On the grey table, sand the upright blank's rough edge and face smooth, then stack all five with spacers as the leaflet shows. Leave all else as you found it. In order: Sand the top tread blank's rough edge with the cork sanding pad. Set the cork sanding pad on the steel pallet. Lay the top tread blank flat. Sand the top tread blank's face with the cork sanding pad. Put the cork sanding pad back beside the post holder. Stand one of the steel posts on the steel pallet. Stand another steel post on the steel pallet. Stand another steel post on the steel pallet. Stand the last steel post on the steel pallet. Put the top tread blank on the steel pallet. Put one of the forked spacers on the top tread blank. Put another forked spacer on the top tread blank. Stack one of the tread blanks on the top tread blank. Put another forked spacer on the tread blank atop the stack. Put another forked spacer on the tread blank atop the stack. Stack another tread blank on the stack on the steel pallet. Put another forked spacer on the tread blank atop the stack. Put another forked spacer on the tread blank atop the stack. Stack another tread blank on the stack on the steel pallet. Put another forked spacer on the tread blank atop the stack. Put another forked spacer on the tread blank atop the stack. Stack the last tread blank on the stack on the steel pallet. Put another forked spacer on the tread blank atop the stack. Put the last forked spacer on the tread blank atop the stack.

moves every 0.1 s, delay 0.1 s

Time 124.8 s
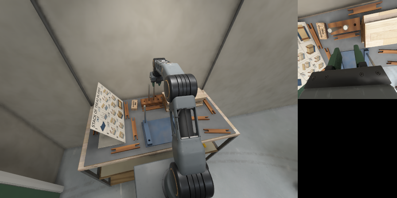C546 R507634419496597522598499521035e522568326 E488546

R476513521
R489515511
R497509504
hold
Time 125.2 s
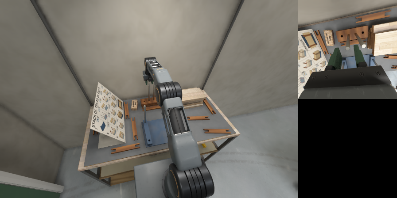C546 R497639428496598522598499521035e516584335 E488546

hold
R501500500
hold
hold
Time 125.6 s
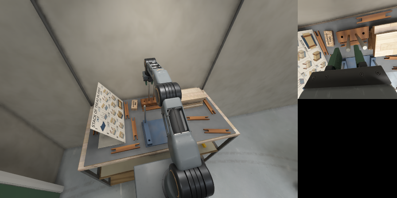C546 R496640428496597522598500522035e516584335 E488546

hold
R501507501
R502514502
R501522502
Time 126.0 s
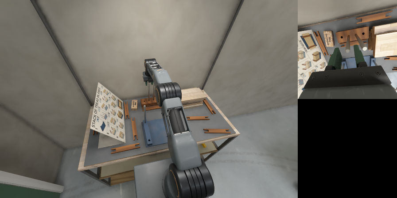C546 R497642429495597522598500522035e516584335 E488546

R500524502
R500523502
R500517502
R500510501
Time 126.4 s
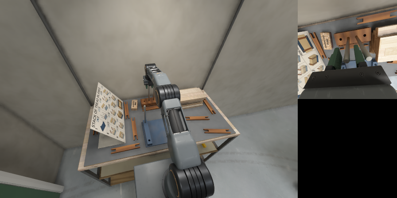C546 R497652430495597522598500522035e516588337 E488546

hold
hold
R500500500500500501464
hold
hold
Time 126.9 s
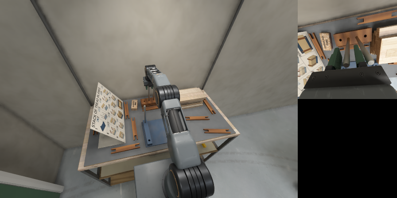C546 R497653430495597522598500522035e516589337 E488546

hold
hold
hold
hold
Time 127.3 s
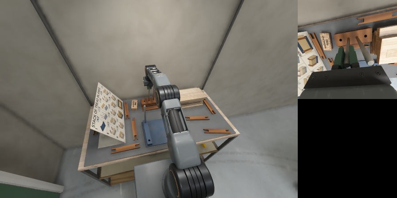C546 R497653430495597522598501522014e516589337 E488546

hold
R500493500
R500486500
R500478500
R500474499
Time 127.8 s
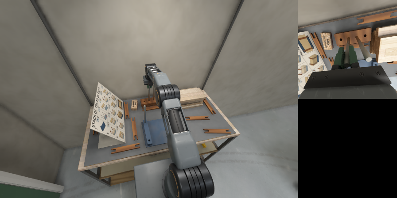C546 R497650430495597522598500522013e516589337 E488546

R500474493
R500479484
R500486471
R501492458
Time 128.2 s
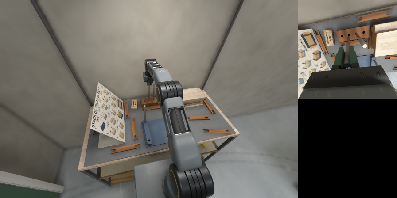C546 R497640425495597523598500522013e517581333 E488546

R502495450
R502496446
R501497445
R500498445
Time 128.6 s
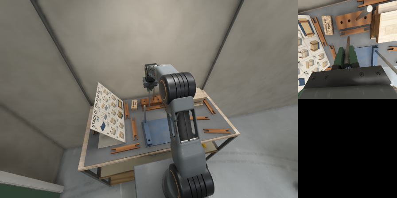C546 R497638404494597523598500522013e518561318 E488546

R501498445
R501499445
R500499445
R500500446
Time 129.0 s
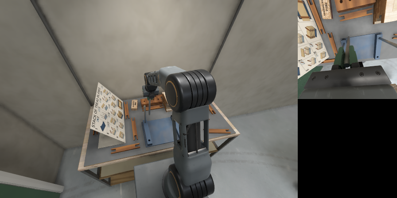C546 R498638381494597523598500522013e521549301 E488546

R500501446
R501501445
R500501445
R500502446499500499500
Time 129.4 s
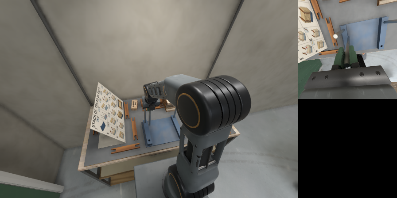C546 R498638358494597523598500521013e525542284 E488546

R500503448
R500505452
R501508467
R500511484
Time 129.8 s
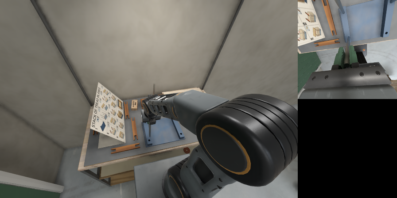C546 R498640337495597523598500521013e530540268 E488546

R499508496
hold
hold
hold
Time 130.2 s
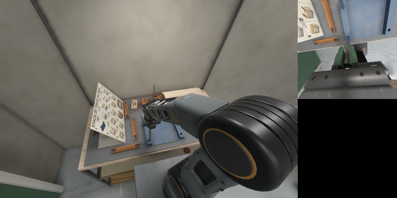C546 R498643334495597522598500521013e531540267 E488546

hold
R500501500
R498502499
R497504499
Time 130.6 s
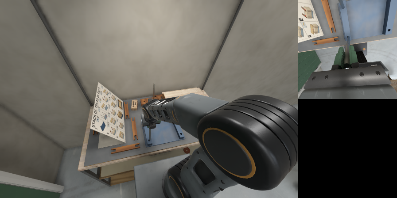C546 R498643334495597522598500521013e531540267 E488546

R497505499
R499505499
R500505500
R500505500
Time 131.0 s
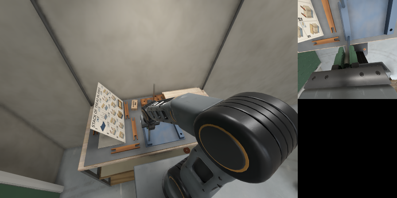C546 R497645334495597522598500521013e530540268 E488546

R500505500
R500505500
R500506500
R500506500
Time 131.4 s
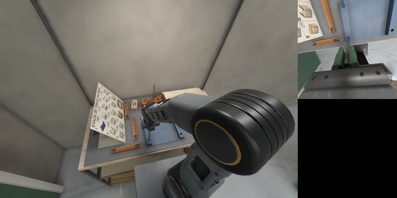C546 R497648334495597522598500522013e529540270 E488546

R500505500
R500505499
R500505499
R500506500
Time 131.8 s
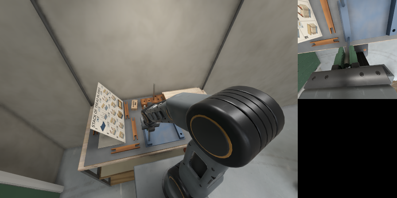C546 R497650334495597522598500521013e528540272 E488546

R500506500499500500500
R501505500
R501505499
R500504499
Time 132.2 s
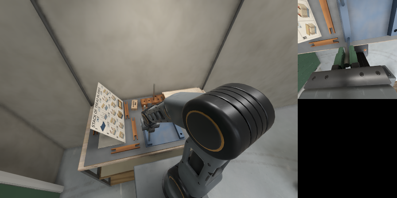C546 R497653334495597522598500521013e526540275 E488546

hold
hold
hold
R500500499500500500523
hold
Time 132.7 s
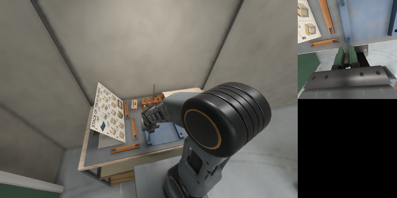C546 R497654334495597522598500521013e526541275 E488546

hold
hold
hold
hold
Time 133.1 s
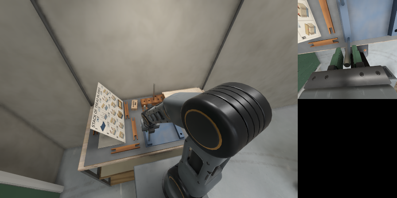C546 R497654334495597522598500521031e526541275 E488546

hold
hold
hold
hold
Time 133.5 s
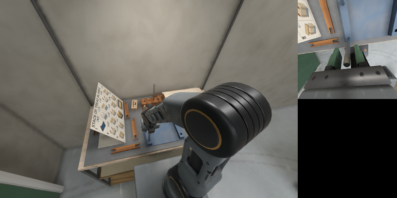C546 R497654334495597522598500521036e526541275 E488546

hold
hold
R501494500
R501486499
R501476499
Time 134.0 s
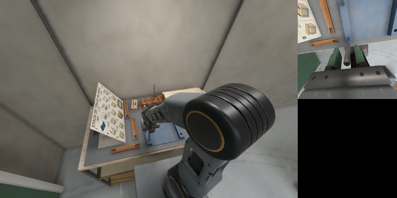C546 R497652334495597522598500521036e526540274 E488546

R500469501
R501469513
R501474528
R502481542499500500500
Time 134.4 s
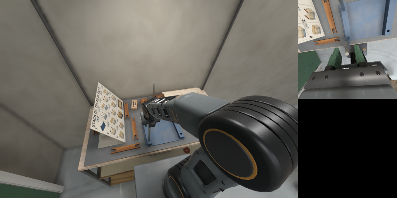C546 R497640337495597522598500521036e531540267 E488546

R502485551
R503489554
R503492555
R504494555
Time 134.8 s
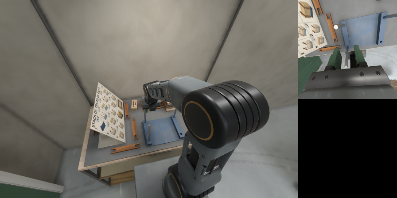C546 R498634358495598521598500522036e526541278 E488546

R504497555
R504499556
R505501555
R507503555
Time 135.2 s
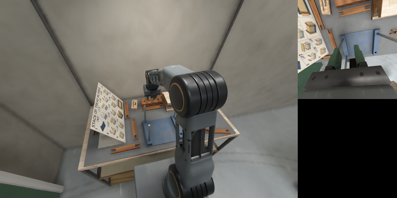C546 R500632382495598521598500522036e523546296 E488546

R507505555
R507507556
R508507555
R509507554
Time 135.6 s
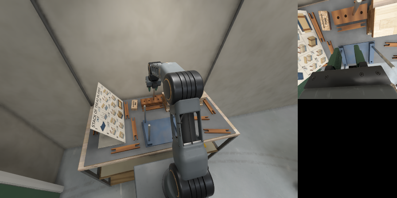C546 R503634405495598521598500522036e521557314 E488546

R508507553
R507508548
R505508539
R503511524
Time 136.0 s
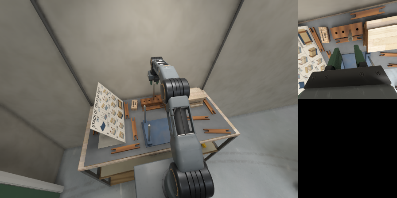C546 R506637426495598521598500522036e521575331 E488546

R501514512
R500509504
R500503501
hold
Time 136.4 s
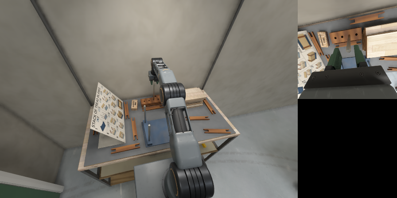C546 R507641431495598521598500522036e521586337 E488546

hold
hold
R501507501
R502514501
R502521502
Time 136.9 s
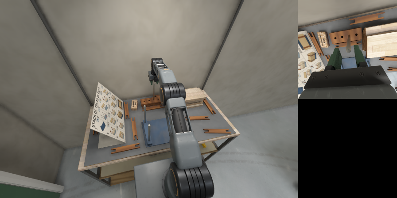C546 R507642431495597522598500522036e521586337 E488546

R500522502
R499520502
R499515501
R500508501
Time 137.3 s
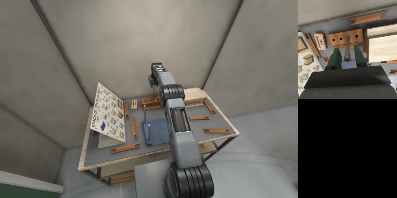C546 R507651432495598521598500522036e521589338 E488546

hold
hold
R500499500500500500463
hold
hold
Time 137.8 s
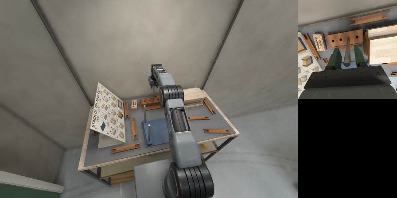C546 R507653432495598522598500522036e521590339 E488546

hold
hold
hold
hold
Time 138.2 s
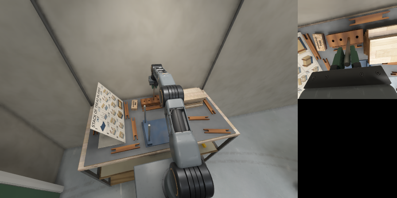C546 R507653432495598522598500522014e521590339 E488546

hold
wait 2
R500494500
R500487500
R500477500
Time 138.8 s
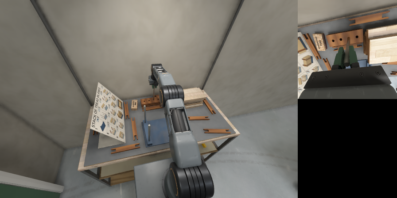C546 R507651432495598522598500522013e521590338 E488546

R501472499
R504473493
R509478484
R516485472
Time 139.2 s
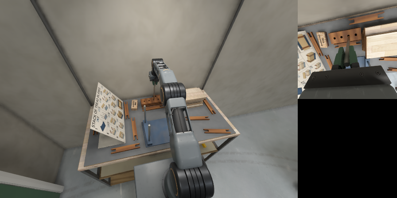C546 R509641430495597522598500522013e522585336 E488546

R522491461
R526495454
R527497451
R528499451
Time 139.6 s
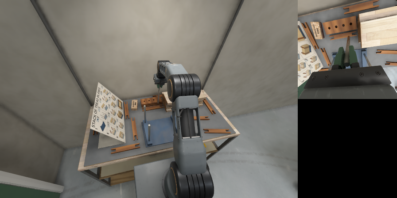C546 R518638413495597523598500522013e526566324 E488546

R528499451
R528499451
R528499451
R528500452
